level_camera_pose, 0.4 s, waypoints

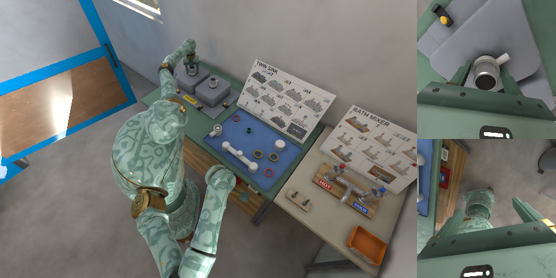R 21 775 236, 0 100 0, -10 0 -100, 110. L -144 945 1254, 0 100 0, 100 0 -1, 66. Base. Camera 1067, -2 83 56, 100 3 0
R505694309500600500490500400110 L464736564500600500600500499066 B500500500

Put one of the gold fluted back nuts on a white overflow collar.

L464733564
